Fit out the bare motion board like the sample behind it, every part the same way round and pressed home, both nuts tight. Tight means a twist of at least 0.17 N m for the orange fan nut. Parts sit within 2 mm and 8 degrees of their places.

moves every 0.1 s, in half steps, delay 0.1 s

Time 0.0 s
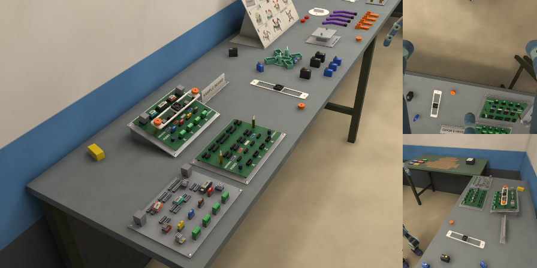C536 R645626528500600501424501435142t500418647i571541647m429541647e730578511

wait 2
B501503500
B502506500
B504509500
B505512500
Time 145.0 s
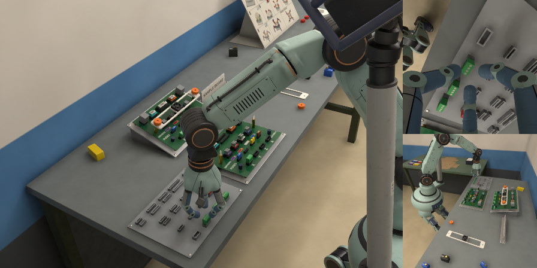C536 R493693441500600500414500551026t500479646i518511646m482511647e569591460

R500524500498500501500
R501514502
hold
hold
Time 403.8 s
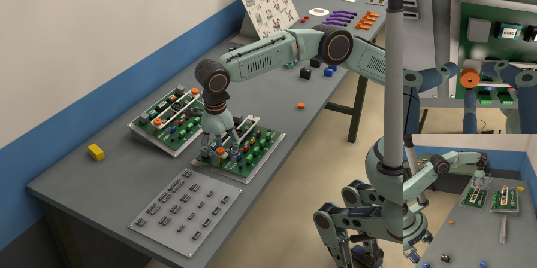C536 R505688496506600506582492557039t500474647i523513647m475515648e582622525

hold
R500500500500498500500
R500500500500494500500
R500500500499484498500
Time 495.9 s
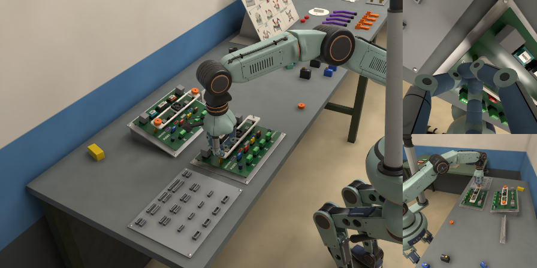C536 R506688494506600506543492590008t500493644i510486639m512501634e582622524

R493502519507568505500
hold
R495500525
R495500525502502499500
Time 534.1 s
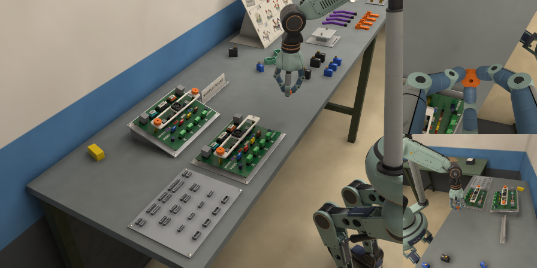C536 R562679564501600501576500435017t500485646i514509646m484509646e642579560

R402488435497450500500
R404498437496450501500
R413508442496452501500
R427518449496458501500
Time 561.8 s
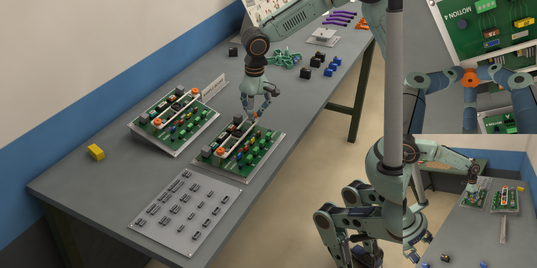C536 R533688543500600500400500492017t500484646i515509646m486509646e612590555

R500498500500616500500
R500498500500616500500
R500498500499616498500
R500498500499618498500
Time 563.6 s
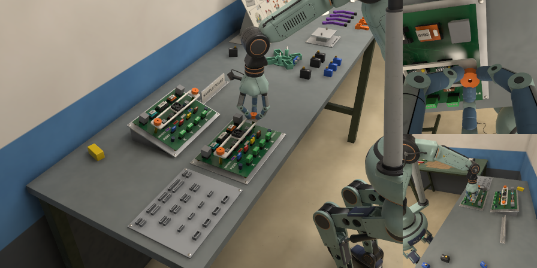C536 R533688542500600500593500537017t500484646i514509646m485508646e612590555

R500496500
hold
Rm531482476
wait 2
R501496502500498500500t500513494i484491491m517490490
Rt500499500i499500500m500499500
R500498500500494500500t500498500i502501500m498501500
R500498500500484500500t500496500i504502500m497502500
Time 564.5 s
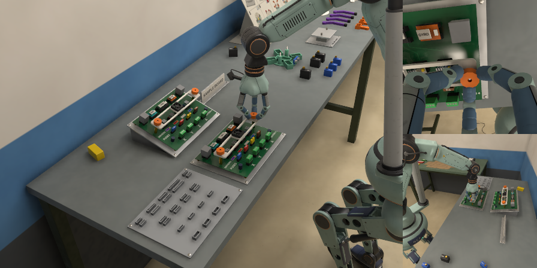C536 R533688542500600500592500539020t500482647i515510646m484508647e612590555

R502498499500448500500t500495500i505502500m496503500
R502500499500410500500t500495500i505502500m496503499
R500502500500392500500m497502500
R500500500498388501500
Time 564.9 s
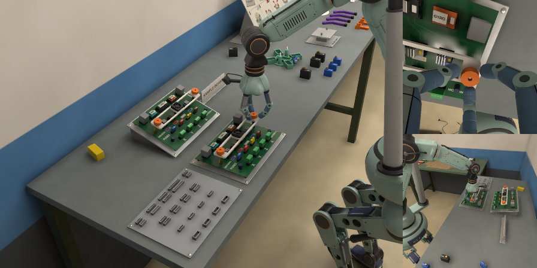C536 R533688542500600500564500577031t500476646i520512646m480511646e612590555

R500500500498386501500
R501500502501386502500
R500500500501388502500
R500500500500388500500
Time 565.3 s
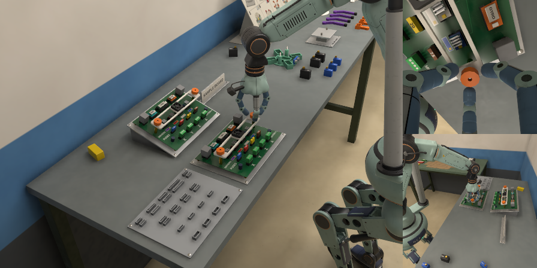C536 R533688542500600500484500599033t500475646i521513646m479512647e612590555

R500500500500388500500
R500500500498388501500
R500500500498386501500
R500500500500388500500
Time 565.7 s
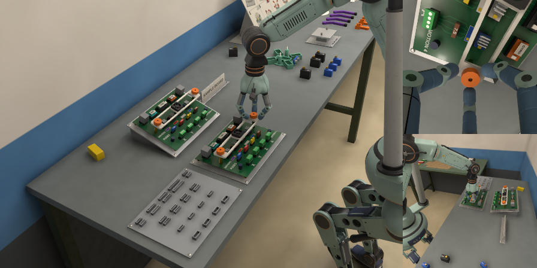C536 R533688542500600500415500552033t500475646i521513646m479512647e612590555

R500500500500388500500
R500500500500386500500
R500500500501388502500
R500500500500386503500
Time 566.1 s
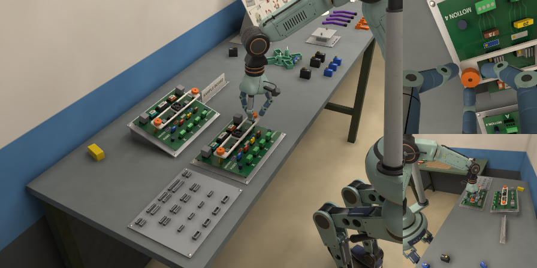C536 R533688542500600500404500470033t500475646i521513646m479512647e612590555

R500500500500388500500
R498500501500388500500
R500500500500386500500
R500500500501386502500
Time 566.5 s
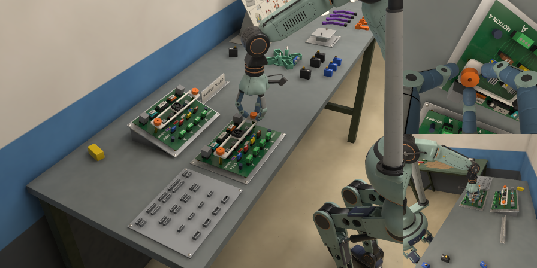C536 R533688542500600500459500409033t500475646i521513646m479512647e612590555

R500500500500386503500
R500500500500396500500
R500500500500436500500
R500500500500478500500
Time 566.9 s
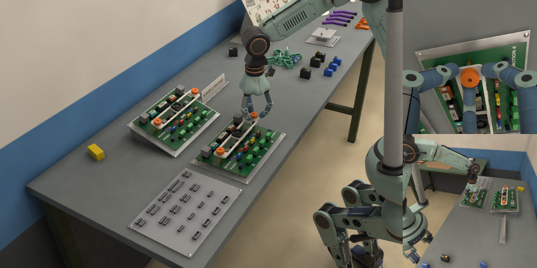C536 R533688542500600500536500407033t500475646i521513646m479512647e612590555

R500500500500496500500
R500500500
Rt500505500i497498500m505498500
hold
R500500500500502500500m505498500
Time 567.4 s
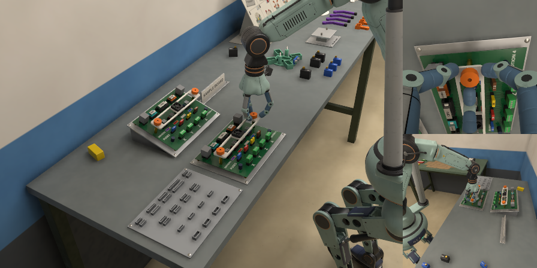C536 R533688542500600500540500408032t500476646i521512646m479512647e612590555

R500500500500504500500t500505500i497498500m505497500
R500500500500504500500i497498500m505497500
R500500500500510500500t500499500i497498500m500500499
R500502500500522500500i497498500m500500499
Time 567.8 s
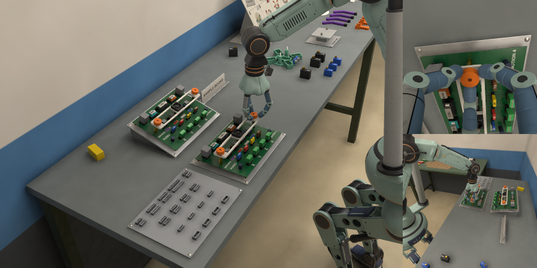C536 R533688542500600500538500407022t500481647i517510646m484510648e612590555

R500502500500556500500t500502499i501500500m503498499
R500500500500592500500t500512495i489494494m515491493
R500500500500608500500t500519492i480489488m523486487
R500500500499610498500t500524487i473485481m529481479
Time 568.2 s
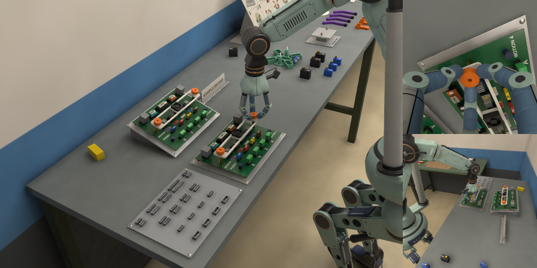C536 R533688542500600500497500400021t500482646i517508646m485510647e612590555

R500500500499612498500t500525486i471484479m530480476
R500500500500612497500t500525485i470484478m531480475
R502498499500612497500
R500498500500612500500t500525485i470485478
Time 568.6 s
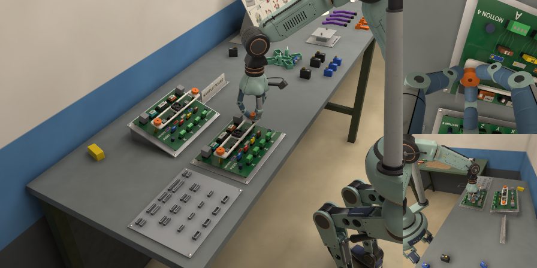C536 R533688543500600500424500435018t500483646i516507645m487510646e612590555

R500498500500612500500
R500498500500612500500
R500498500499612498500
R500498500499612498500
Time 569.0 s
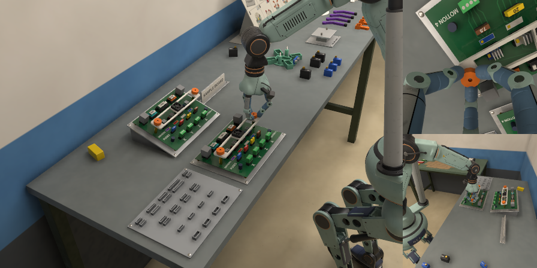C536 R533688542500600500401500514018t500483646i516507645m487510646e612590555

R500498500500612500500
R500498500500602500500
R500498500500566500500
Rt500520489i475490485m524482482
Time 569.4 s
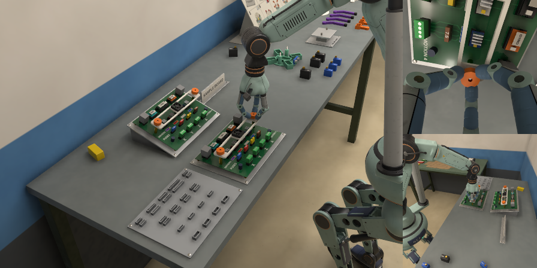C536 R533688542500600500442500582018t500483646i516507645m487510646e612590555

R500498500500504500500t500519490m523482483
Rt500522488i473489483m526480480
R500500500500502500500t500525485i469486478m530478475
R500498500500512500500
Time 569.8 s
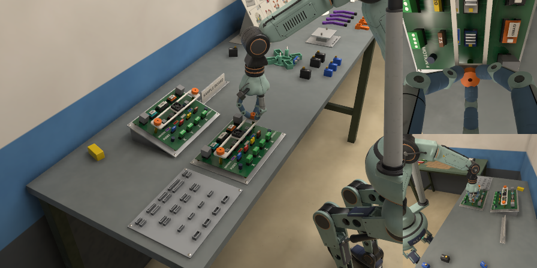C536 R533688542500600500452500588018t500483646i516508645m487510646e612590555

R500498500500522500500m530479475
R500498500500528500500
R500498500500530500500
R500498500500528500500
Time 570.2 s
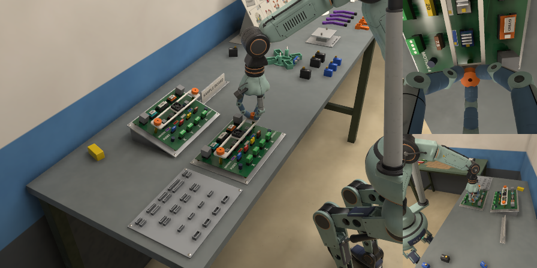C536 R533688542500600500464500593018t500483646i516507645m487510646e612590555

R500498500500528500500
R500498500500530500500
R500498500500528500500
R500498500500516500500t501525485i468488478m529478475
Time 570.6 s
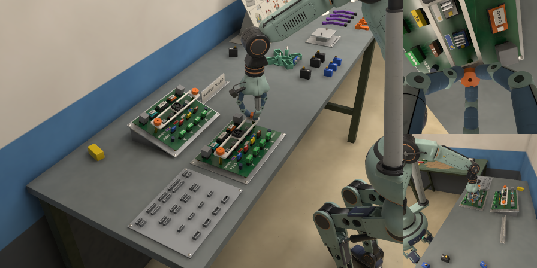C536 R533688542500600500485500599018t500483646i516507645m487510646e612590555

R500498500500506500500
hold
Rt501525485m529476475
hold
R500498500500506500500
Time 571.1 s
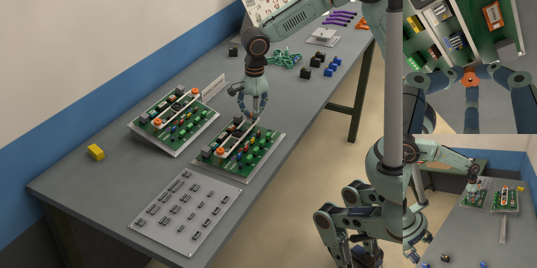C536 R533688542500600500493500600018t500483646i516507645m487511646e612590555

R500498500500512500500
R500498500500516500500t501525485i467490479m528475475
R501498502500516500500
R501498502500514500500
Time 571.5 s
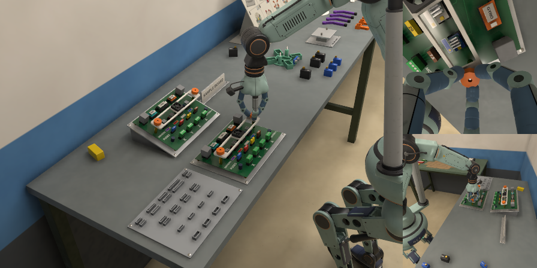C536 R533688542500600500500500600018t500483646i516506645m488512646e612590555

R500498500500514500500
R500498500500516500500t501525485i467492479m528473474
R501498502500516500500
R501498502500516500500
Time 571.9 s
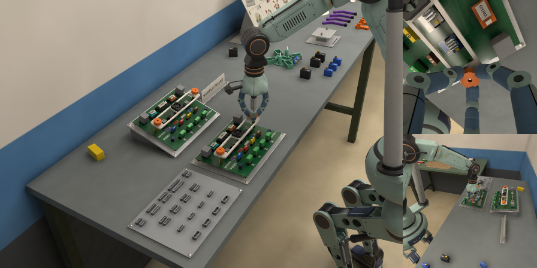C536 R533688542500600500511500599018t500483646i516506645m487512646e612590555

R500498500500516500500t501525485i467493479m527473474
R500498500500514500500t501525485
R501498502500514500500t501525485m527472474
R501498502500516500500t501525485
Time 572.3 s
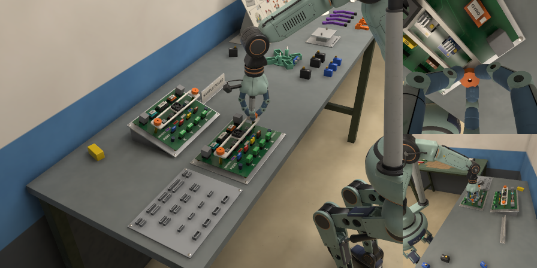C536 R533688542500600500521500598018t500483646i516506645m487511646e612590555

R500498500500516500500t501526485i467493479
R500498500500516500500t501526485
R500498500500514500500t501526485i471487480
Rt501526484m527472474
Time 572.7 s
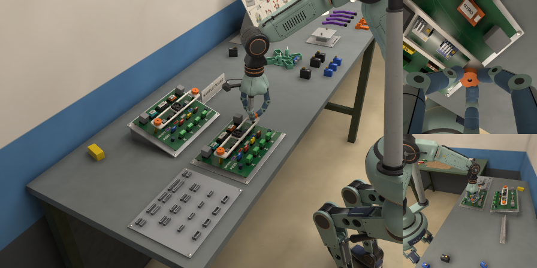C536 R533688542501600500532500595018t500483646i512511645m487511646e612590555

R500498500500504500500t501526484i472486480
Rt501526484i472486480
Rt501526484i472485480
Rt501520489i478489487m524479481
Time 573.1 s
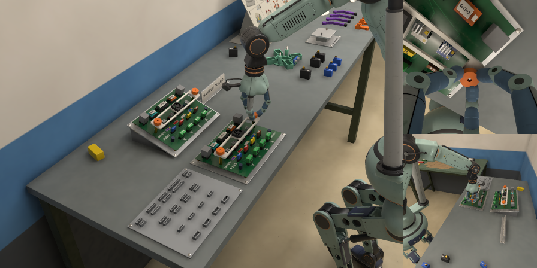C536 R533688542501600500535500594018t500483646i513511645m488511646e612590555

Rt500507497i492496496m508492495
Rt500499500i501501500m499500500
Rt500497500i502502500m497501500
R500500500t500496500i503503500m496502500
Rt500494499i506502500m493501499
Rt500496500i505500501m493500500
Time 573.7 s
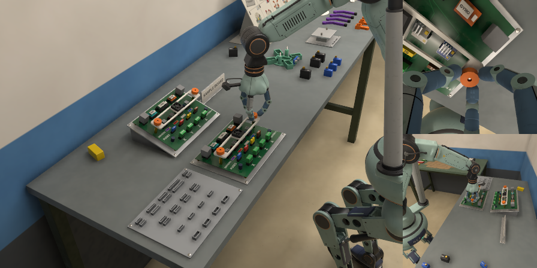C536 R533688542500600500536500593026t500479646i516513646m484513647e612590555

Rm495499500
R499498498
R496480495i501500500m500499500
R487464487500496500500
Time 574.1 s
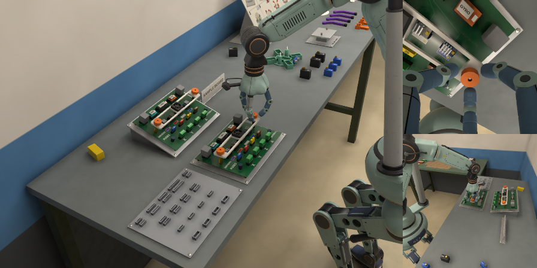C536 R533687542501600500536500593033t500475646i520513647m479512646e612590555

R463466465500490500500
R436480441500484500500
R419490424500480500500
R411496418498478501500
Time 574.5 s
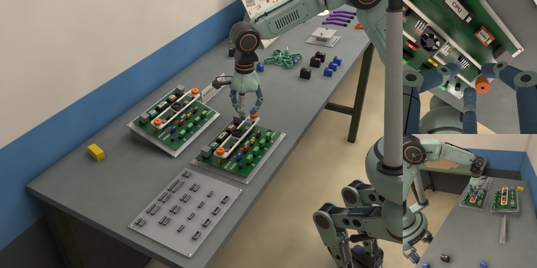C536 R523681533501600500527500596033t500475646i521513646m479512646e607593551

R411500418498478501500
R412502419500480503500
R415506422500480503500
R423510429498480501500
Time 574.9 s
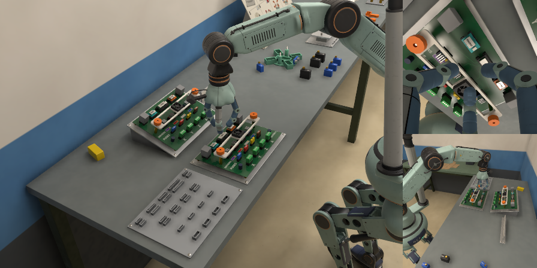C536 R504681515500600500512500599033t500475646i521513646m479512646e589608540

R446520451500486500500
R469528471501492502500
R485518489
hold
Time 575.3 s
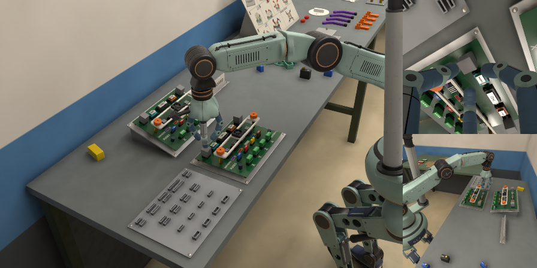C536 R494685505501600501502499600033t500475646i521513646m479512646e577628529

R500500500498500501500
hold
hold
hold
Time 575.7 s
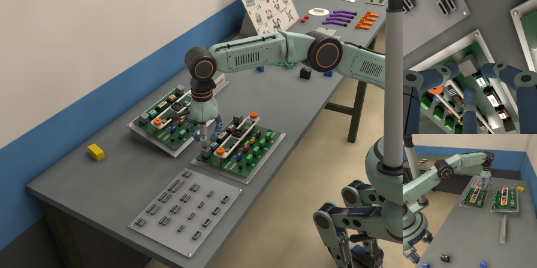C536 R493685505500600500502500600033t500475646i521513646m479512646e577629529

hold
Rt500518500i489493501m511494501
hold
Rt500515499i488493500m512493500
Ri491494498m510494498
Ri494496498m506496498
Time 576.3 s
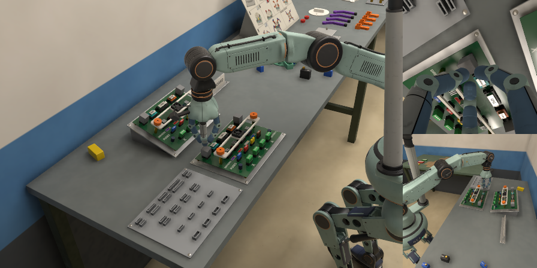C536 R493685505500600500502500600007t500492647i512507648m488507648e577628529

hold
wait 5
R498502501
hold
hold
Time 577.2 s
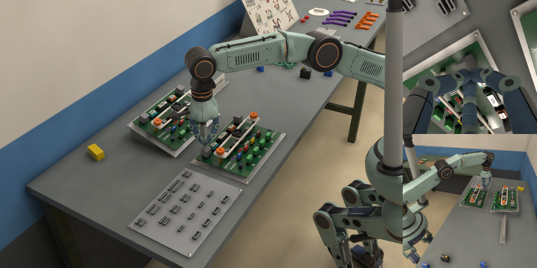C536 R493686505500600500502500600001t500493646i508504647m492504647e577629529

hold
R499510498
R499518498502498499500
R500522500
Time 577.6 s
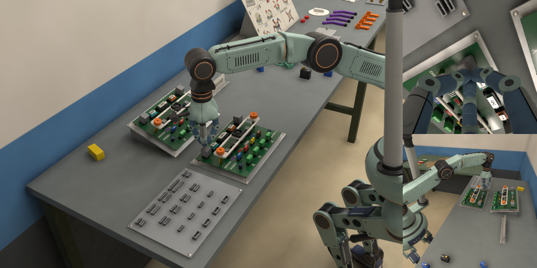C536 R493687505500600500502500600001t500493646i508504647m492504647e577629529

R500522500
R500520500
R499526498i496498497m504498498
R500530497500500500500t500501499i494497496m504496497
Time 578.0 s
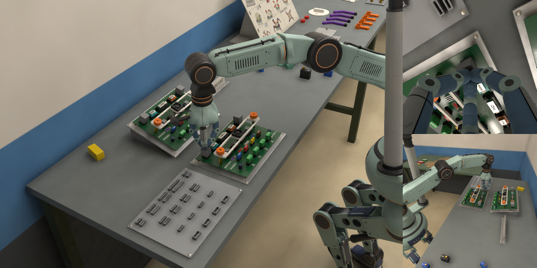C536 R493690506500600501502499600000t500493646i507504646m493505646e577629529

R500534497t500502499i493495496m505495497
R500536497i491494496m506493497
R499532498i490493496m507492497
R497520497t500503501i489493496m508491497
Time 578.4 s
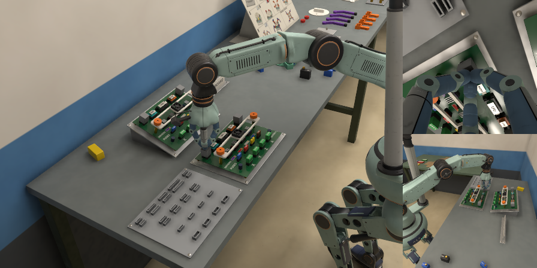C536 R493690506498600500502500600000t500493645i507504645m494505645e577628530

R499504496
R499492496
R500480497t500501499i499500499m501500499
R502472499t500502498i499501498m501501498
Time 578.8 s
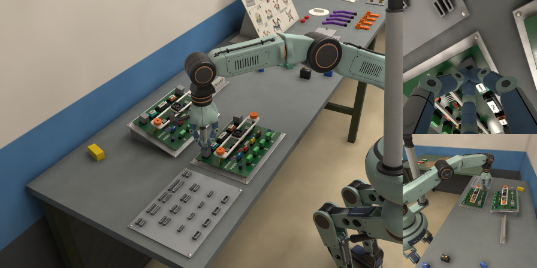C536 R493689505500600501502499600000t500492648i506502647m493502647e577629529

R500478500
R500490500
Ri498499499
R500498500
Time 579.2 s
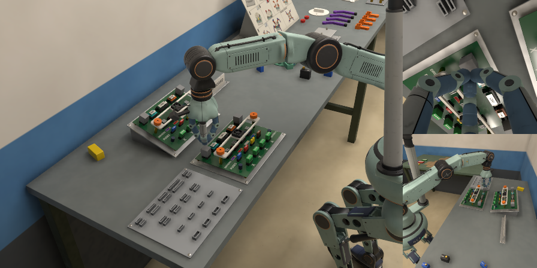C536 R493685505500600501502499600000t500492647i507504646m493504646e577629529

hold
hold
R501476502t500493500i505503500m495503500
R506450508t500481500i515509500m485509500
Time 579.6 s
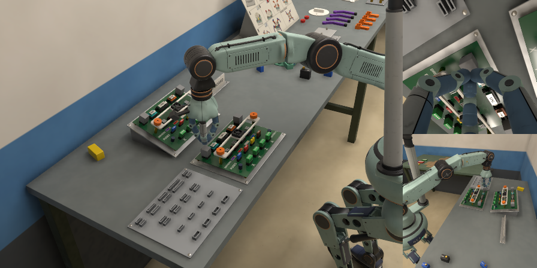C536 R493684505500600501502499600001t500492647i507504647m493505646e577629529

R522434526t500476500i521512500m479512500
R538430552
R555440576
R567456590t500497500
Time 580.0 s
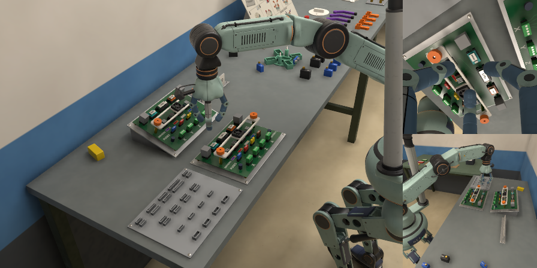C536 R499670513500600501502499600045t500469646i526515646m474515646e581620533

R571472592
R566486586
R554498572
R540504555
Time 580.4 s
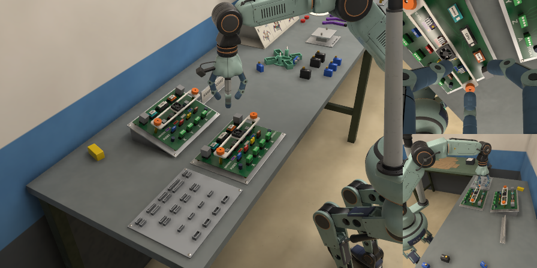C536 R514665533499600500502500600050t500467647i529517647m471517646e598599547

R521504529
hold
hold
hold
